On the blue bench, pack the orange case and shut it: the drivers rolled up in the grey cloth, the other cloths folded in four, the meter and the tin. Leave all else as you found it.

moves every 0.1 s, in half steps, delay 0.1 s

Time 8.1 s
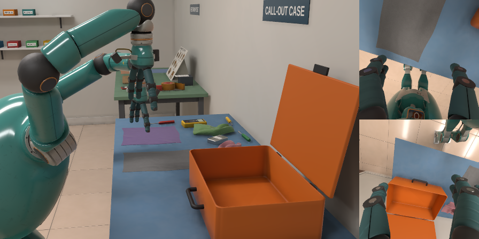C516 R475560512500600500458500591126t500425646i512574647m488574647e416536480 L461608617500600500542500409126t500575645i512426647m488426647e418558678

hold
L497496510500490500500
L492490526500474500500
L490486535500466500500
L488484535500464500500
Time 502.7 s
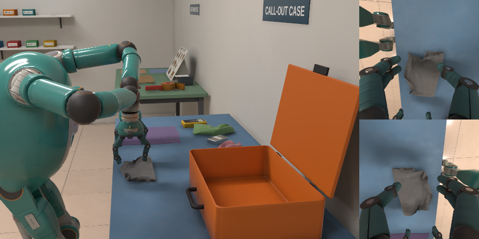C516 R456632589499600504401500487075t500454646i512545647m488545647e433566516 L450632636499600500599501514074t500546645i512455647m488455647e440547705

R548496501494500498500 L549496513500500498500
R528500500 L528500508
L510500503
hold
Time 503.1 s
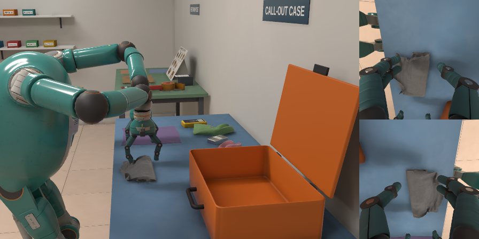C516 R466631589500600500401500487075t500454646i512545647m488545647e437566520 L459631638499600500599501513074t500546645i512455647m488455647e440547706

R500498500
R502502500 L500502500
R502512500 L502516498500506500500
R504522502 L502532496500510500500
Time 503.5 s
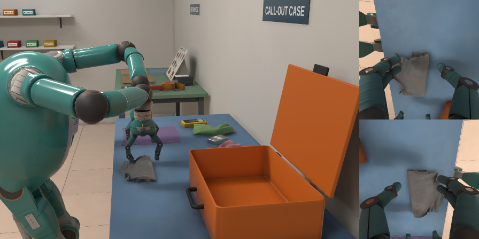C516 R466631589500600500401500487075t500454646i512545647m488545647e437566520 L460631639500600500599500513074t500546645i512455647m488455647e440548706

R506526502500498500500 L502538496502512500500
R506526500 L504538496502512498500
R504526500 L504538496500512498500
R504526502 L502536496500512500500
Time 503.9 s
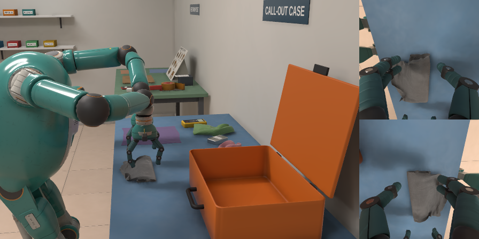C516 R467637589500600500401500486075t500454646i512545647m488545647e437569521 L460639638500600501600500505074t500546645i512455647m488455647e441552704

R502520502 L502530498
R500514500 L500522500
R502512500 L500518500
R500512500 L500518500
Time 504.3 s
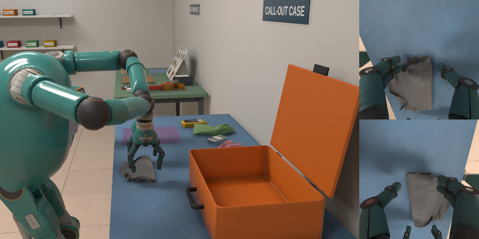C516 R468641590500600500401500486075t500454646i512545647m488545647e437572522 L461646637500600501600500500074t500546645i512455647m488455647e441557702

R500510500 L500518500
R500510500 L500516500
L500510500
hold
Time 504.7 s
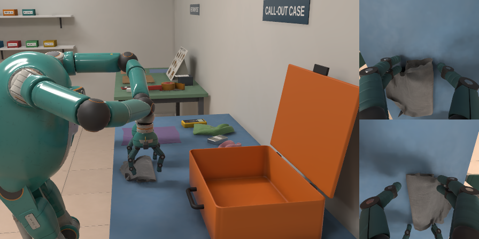C516 R468644590500600500401500486075t500454646i512545647m488545647e437573522 L461650637500600501600500500074t500546645i512455647m488455647e441559702

hold
hold
hold
L500502500
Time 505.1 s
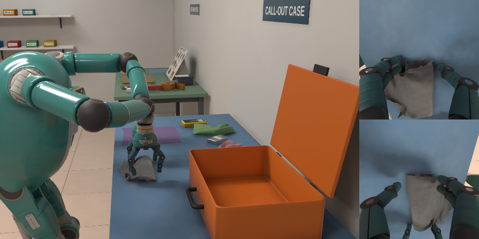C516 R468644590500600500401500486075t500454646i512545647m488545647e437573522 L461650637500600501600500500074t500546645i512455647m488455647e441560702

hold
L500502500
L500502500
hold
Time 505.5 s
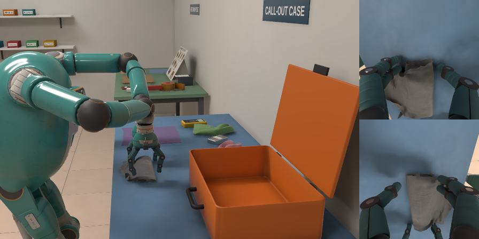C516 R468644590500600500401500486075t500454646i512545647m488545647e437573522 L461650637500600501600500500074t500546645i512455647m488455647e441560702

L500502500
L500502500
L500502500
hold
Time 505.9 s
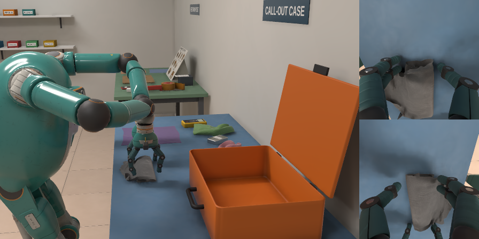C516 R468644590500600500401500486075t500454646i512545647m488545647e437573522 L461651637500600501600500500074t500546645i512455647m488455647e441560702

hold
Lt500494500i500505500m500505500
Lt500487500i500512500m500512500
hold
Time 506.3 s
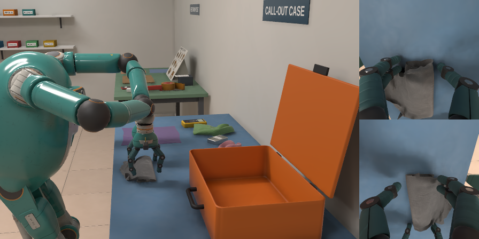C516 R468644590500600500401500486075t500454646i512545647m488545647e437573522 L461651637500600501600500500073t500545645i512455647m488455647e441560702

Lt500488500i500512500m500512500
Lt500490500i500512500m500512500
Lt500497500i500503500m500503500
Lt500494499i500505499m500505499
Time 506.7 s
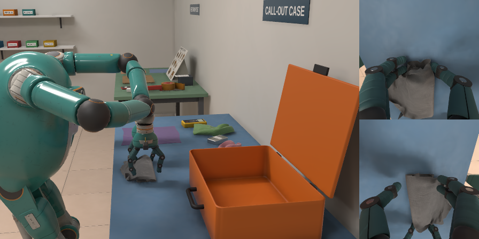C516 R468644590500600500401500486075t500454646i512545647m488545647e437573522 L461651637499600501600501500045t500531645i512468647m488468647e441560702

Lt500491497i500508498m500508498
Lt500491498
Lt500493499
L500500500t500495500i500504500m500504500
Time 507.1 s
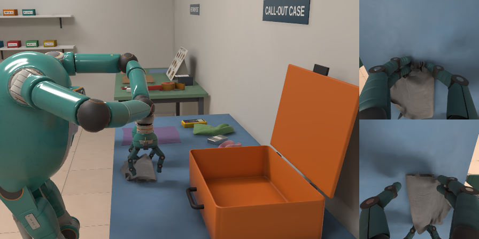C516 R468644590500600500401500486075t500454646i512545647m488545647e437573522 L461651637500600501600500500029t500522643i512476645m488476645e441560702

Lt500497500
L500502500t500500501
Lm500501501
L500502500t500502501i500500501m500500501
